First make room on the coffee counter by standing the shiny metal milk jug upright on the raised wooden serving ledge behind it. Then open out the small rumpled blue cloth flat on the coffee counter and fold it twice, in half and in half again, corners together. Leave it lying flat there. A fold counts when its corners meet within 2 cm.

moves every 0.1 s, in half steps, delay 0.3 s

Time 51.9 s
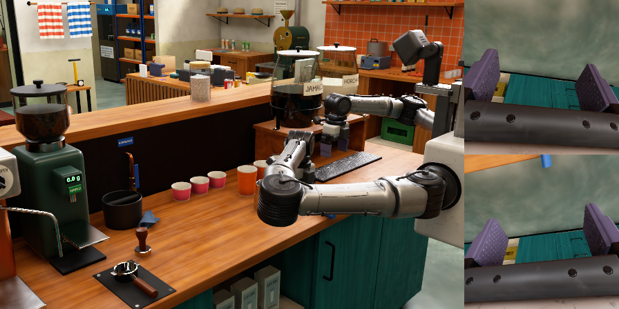C518 R592635672500600500572500569094e667601701 L549648594500600500572500569094e527614516

hold
B501500503
B504500511
B507500522
B511500533
B514499544
B517499553
B520498561
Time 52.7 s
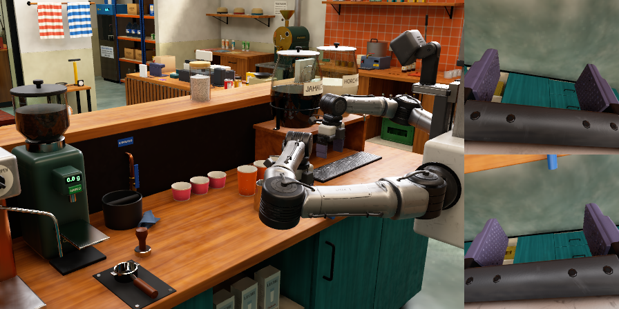C518 R587635671500600500570500571094e662601702 L548648591500600500570500572094e528614513

B523497567
B525496572
B526494576
B526492579
B525490579
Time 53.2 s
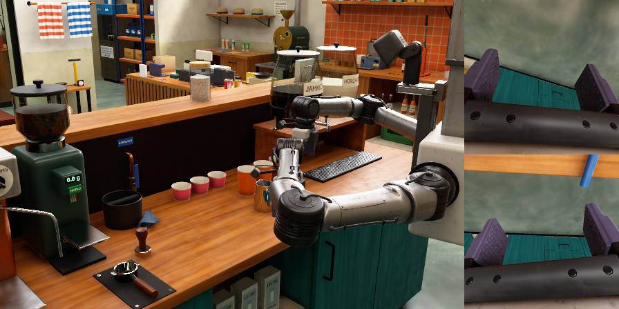C518 R558635658500600500551500586094e628601705 L538648571500600500551500586094e536614493

B524489578
B523489575
B521488571
B519487565
B516488558
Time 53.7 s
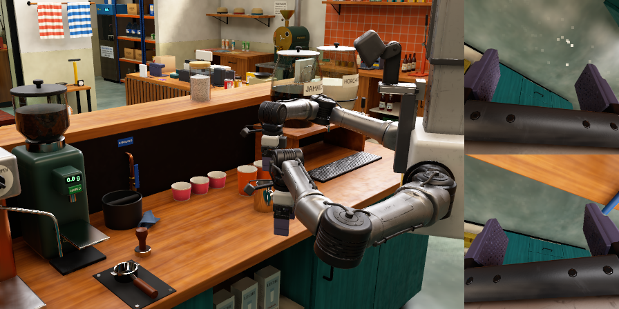C518 R529635635500600500524500597094e582601700 L535648546500600500524500597094e555614470

B513490550
B509492541
B506493531
B504495519
B502498508
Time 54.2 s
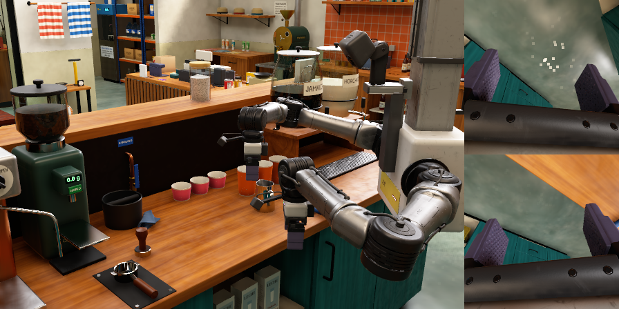C518 R515635617500600500504500600094e549601690 L539648531500600500504500600094e577614460

hold
hold
hold
hold
hold
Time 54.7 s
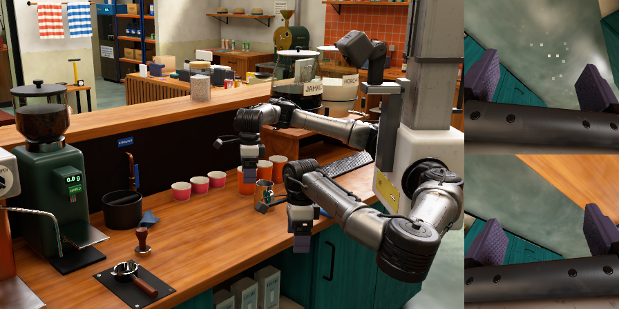C518 R512635610500600500497500600094e541601686 L541648526500600500497500600094e584614458

hold
R503504512500492500500
R505508527500482500500
R508512544500474500500
R512514554500466500500
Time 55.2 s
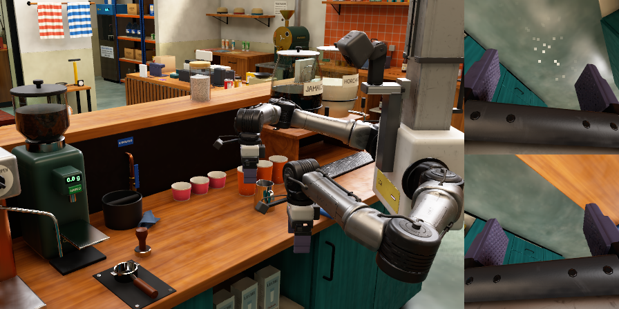C518 R512635611500600500497500600094e542601686 L541648526500600500497500600094e584614458

R512514558500462500500
R513516560500462500500
R513516560500462500500
R512516558502462499500
R510516559502462499500
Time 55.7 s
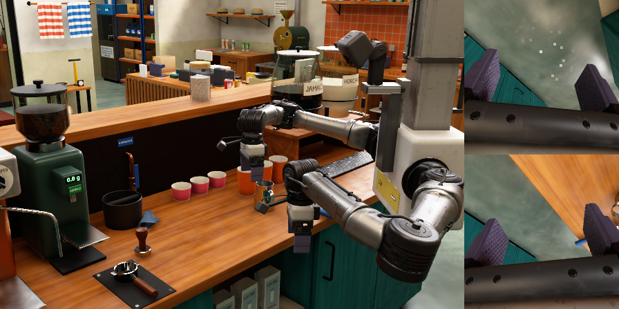C518 R515639624500600500468500595094e545605697 L541648526500600500497500600094e584614458

R510516559500462500500e533508550
R513514560500464500500
R513514560500464500500
R512516558500462500500
R511516557500462500500
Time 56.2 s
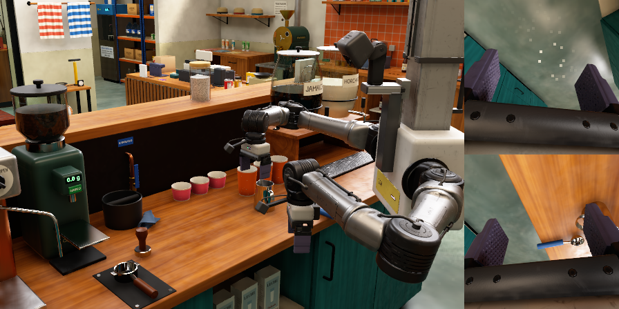C518 R518643640500600500437500577094e553609711 L541648526500600500497500600094e584614458

R512516558500462500500
R512516558502462499500
R513516560502462499500
R512516558500462500500
R512516558500464500500
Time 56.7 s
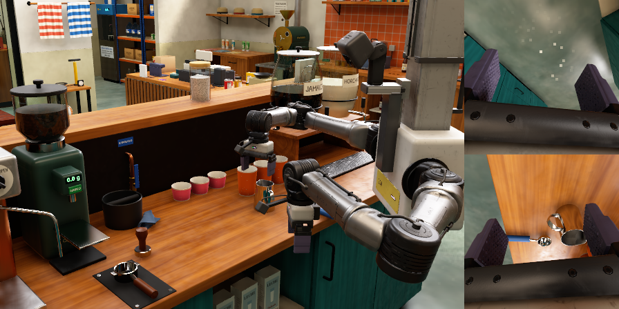C518 R521647654500600500416500554094e564612723 L541648526500600500497500600094e584614458

R512516558500464500500
R510516559500462500500
R510514559500462500500
R513514560500462500500
R512516558502462499500e548496525
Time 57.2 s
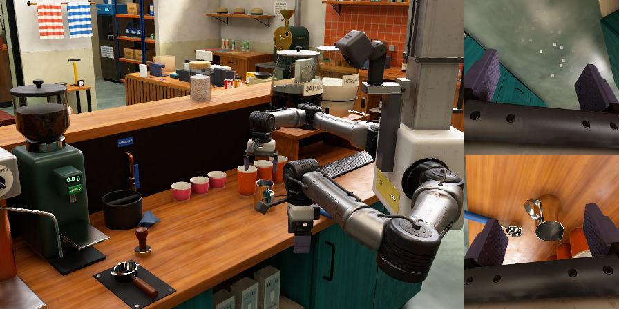C518 R525652672500600500402500518094e576616733 L541648526500600500497500600094e584614458

R512516558502462499500e545498524
R511516557500462500500
R511518552500462500500
R508524544500466500500
R506540534500478500500
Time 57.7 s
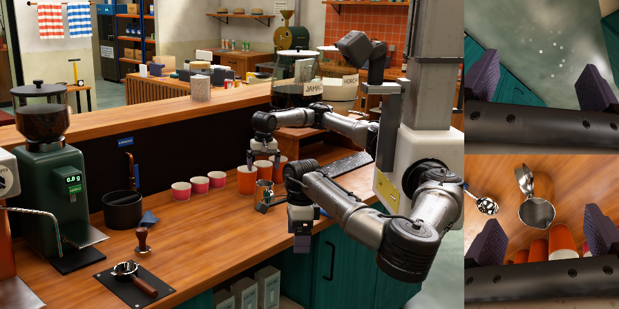C518 R528656688500600500402500482094e588617740 L541648526500600500497500600094e584614458

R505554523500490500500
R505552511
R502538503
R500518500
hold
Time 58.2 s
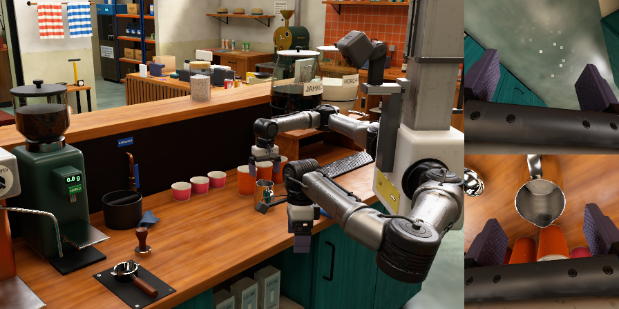C518 R530666697501600500408500461094e597619744 L541648526500600500497500600094e584614458

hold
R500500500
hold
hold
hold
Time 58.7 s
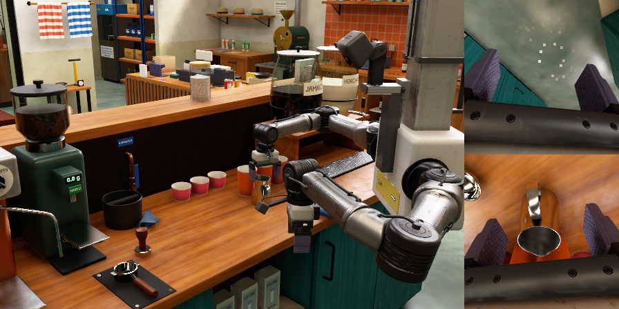C518 R530670697500600500408500461094e597621744 L541648526500600500497500600094e584614458

R498502513
R495504526
R492508549500504500500
R488512566
R490516565501504502500
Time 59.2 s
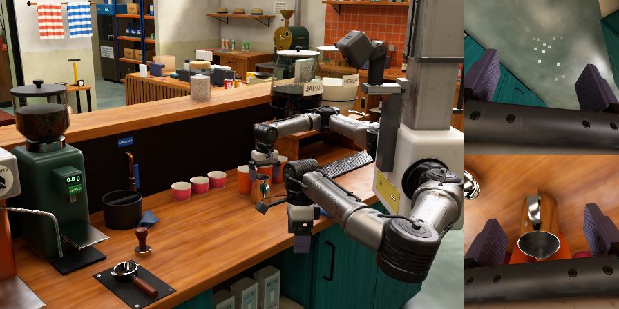C518 R530670699500600500408500461094e598621744 L541648526500600500497500600094e584614458

R492522549
R495532526
R498540508
R500544500
R502542499
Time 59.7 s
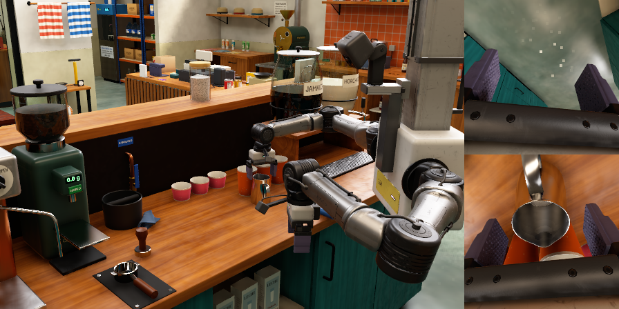C518 R528674713500600500407500464094e602621746 L541648526500600500497500600094e584614458

R500536500
R500526500
R500514500
hold
hold
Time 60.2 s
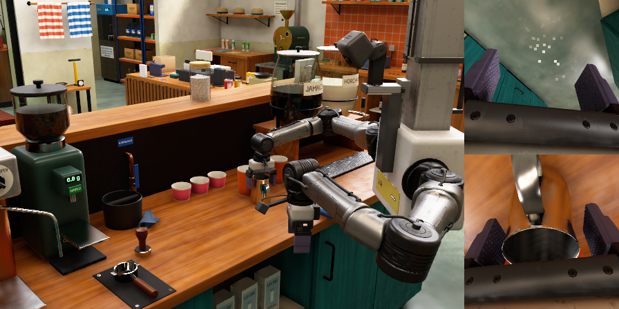C518 R528685714500600500407500464094e602623745 L541648526500600500497500600094e584614458

R500500500500502500460
R500500500500502500460
R500500500500500500460
hold
R500500500500500500460
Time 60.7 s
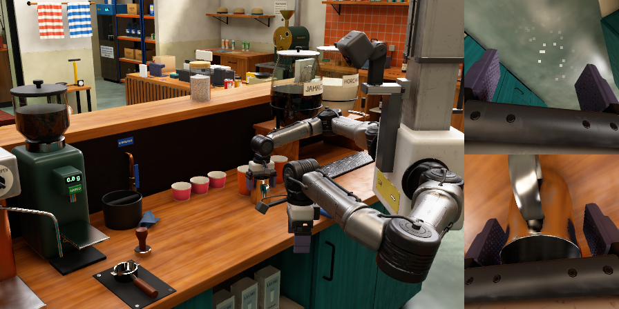C518 R528686714500600500406500465094e602624745 L541648526500600500497500600094e584614458

R500500500500500500460
R500500500500500500490
R500500500500500500490
R500500500500500500490
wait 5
R499488498
R499474498
R499450498e504484502
R501426497e507480503
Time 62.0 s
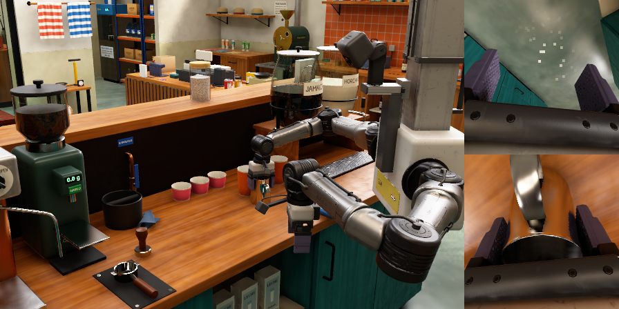C518 R528686714500600500407500464076e602624745 L541648526500600500497500600094e584614458

R501412497e504480502
R499406498e502480503
R499402498
R499402498
R496406505
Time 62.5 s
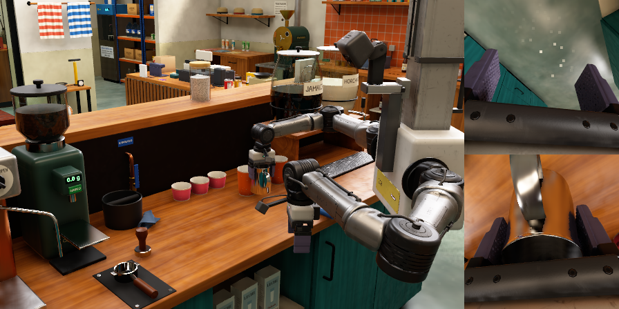C518 R528672713499600500407500464076e603620746 L541648526500600500497500600094e584614458

R486410515
R468426536
R454444556
R444466569
R439484577
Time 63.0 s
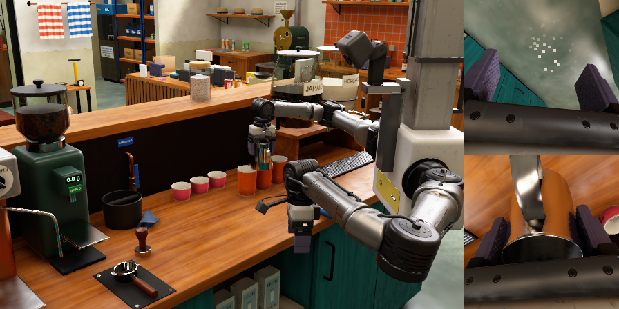C518 R527648714500600500407500465076e601615745 L541648526500600500497500600094e584614458

R436492579
R437492578e450486476
R441494573e451486473
R449494566e450488472
R462496546e462488476
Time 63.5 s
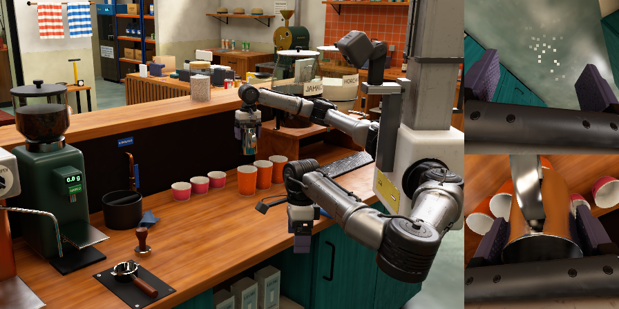C518 R512637732500600499407500464076e590613741 L541648526500600500497500600094e584614458

R477498528
R489500513
R496500505
hold
hold
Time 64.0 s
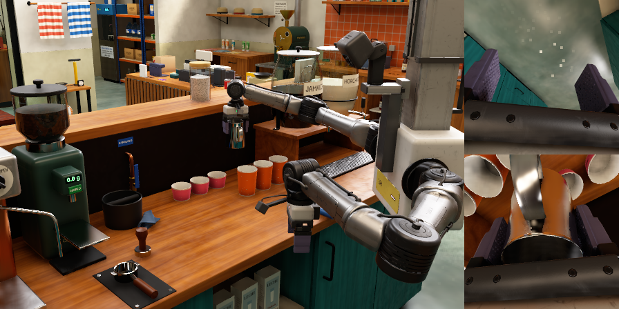C518 R501636746500600500407500465076e579610735 L541648526500600500497500600094e584614458

R500498500
R500492500e500494500 L500494500e500494500
R501482502e500482500 L500482500e499480498
R498470501e500470500 L498470501e500470500
R498458501e500458500 L498460501e500460500
R500448500e499452498 L500452500e498452501
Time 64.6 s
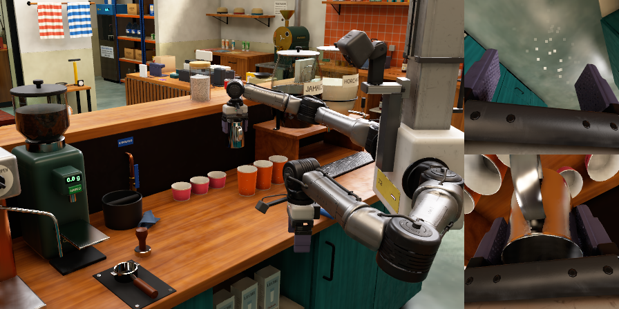C518 R501635747500600500407500464076e579609735 L541647526500600500497500600094e584614458

R500446500e496456498 L500448500e500456500
R500452500e496460498 L500454500e500460500
R500464500e500464500 L500464500e500466500
R500468500e500466500 L500468500e500468500
R500470500e500468500 L500470500e500468500
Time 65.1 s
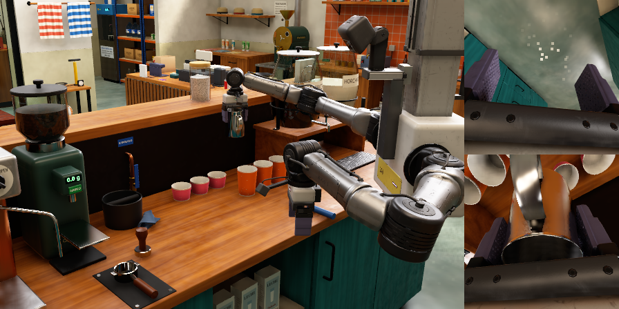C518 R501624748499600500406500465076e579599734 L541636526500600500497500600094e584603458

R500466500e500468500 L498468501e500468500
R500468500e500470500 L500470500e500470500
R500470500e500470500 L500472500e497472499
R500464500e500466500 L500466500e500466500
R500462500e500462500 L500464500e500462500
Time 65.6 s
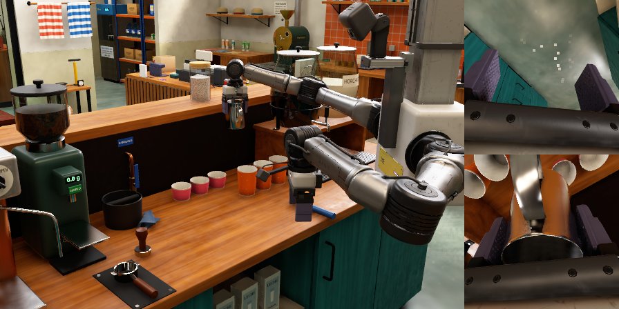C518 R501614748500600500407500464076e579590734 L541625526500600500497500600094e584594458

R498462501e499462498 L498462501e497462499
R500462500e499462498 L501464502e497462499
R500464500e500466500 L500466500e500466500
R500466500e500466500 L500468500e500468500
R500468500e500468500 L500470500e500468500
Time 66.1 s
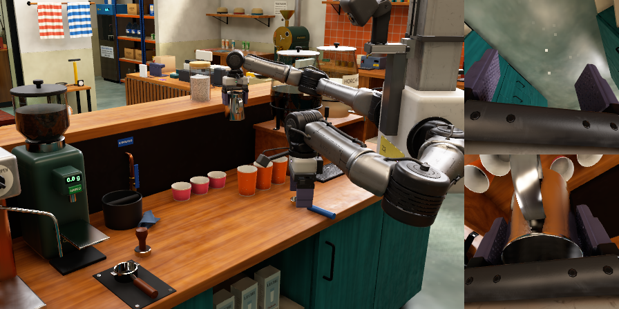C518 R501605748500600500407500465076e578580734 L541616526500600500497500600094e584585458

R500466500e500468500 L500466500e500466500
R500468500e500468500 L500468500e499468498
R500476500e501470502 L500478500e500472500
Re501482502 Le501484497
hold
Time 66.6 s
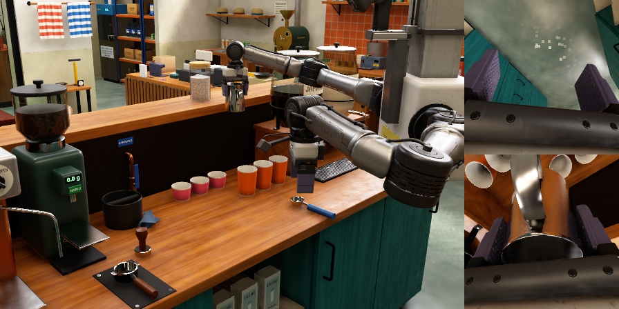C518 R501596748500600500407500464076e579571734 L541607526500600500497500600094e584576458

L500500500
hold
hold
hold
B504496503
B511489507
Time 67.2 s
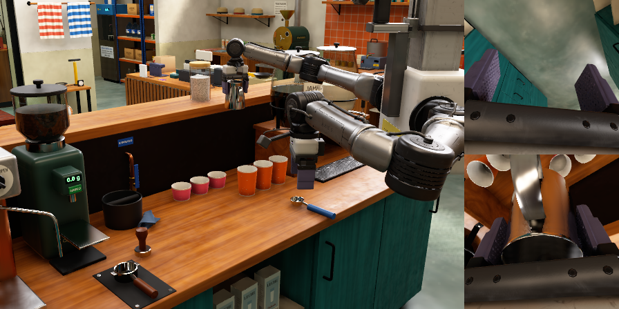C518 R501594748500600500407500464076e579568735 L541605526500600500497500600094e584572458

B519479513
B526471517
B532464522
B536458525
B538452528
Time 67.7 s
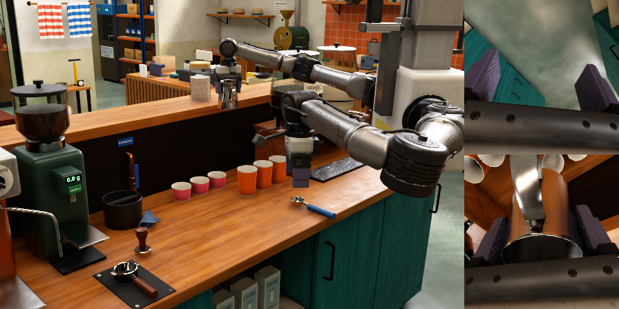C518 R491594749500600500408500462076e572568738 L538605529500600500495500600094e582572461

B540449529
B540448530
B538447530
B535448529
B531451527
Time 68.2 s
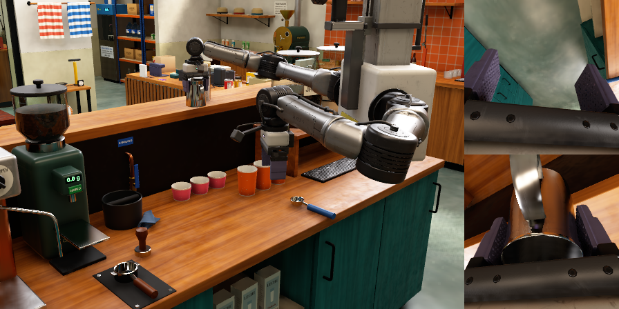C518 R455594758500600500412500453076e538568753 L523605543500600500485500599094e575572478

B527457524
B522464520
B516471515
B511481510
B505491505
